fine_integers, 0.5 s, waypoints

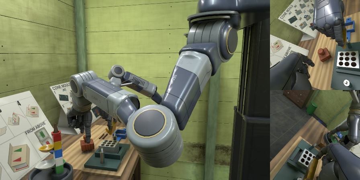R 437 0 136, 0 0 -100, 1 100 0, 33, tips 15 14 124, 14 78 125, 6 45 63, -10 42 56, -22 41 51. L 496 142 141, 0 0 -100, -64 77 0, 56, tips 15 2 124, 15 -95 125, 6 -44 74, -10 -41 65, -22 -40 58. Base. Camera 166 764 427, 21 -96 -18, -98 -22 -1
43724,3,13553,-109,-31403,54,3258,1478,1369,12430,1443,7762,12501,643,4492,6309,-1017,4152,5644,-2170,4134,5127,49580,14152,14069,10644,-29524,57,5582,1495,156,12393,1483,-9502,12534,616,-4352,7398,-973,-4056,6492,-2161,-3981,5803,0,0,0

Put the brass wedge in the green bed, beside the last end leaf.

39451,5455,11666,-110,-31388,0,1758,1916,5761,11012,2106,3433,10917,646,4430,6356,-1017,4352,5544,-2138,4150,5099,50649,15285,14049,12046,-29056,38,5600,1552,233,12433,1496,-9557,12521,617,-4353,7413,-973,-4060,6630,-2076,-3884,5960,-22,-7,0
